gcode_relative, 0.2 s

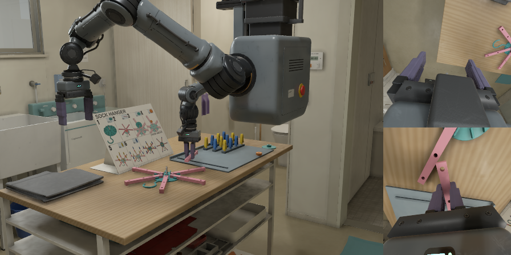R 465 -195 64, 0 0 -100, 95 31 0, 17. L 487 417 332, 0 0 -100, 0 -100 0, 94. Base. Camera -507 1210 542, 55 -81 -20, -83 -56 -1

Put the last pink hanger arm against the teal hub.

T1 G91 G1 X26.2 Y38.2 Z-0.8 A-0.2 B-0.2 C6.5 S0.0
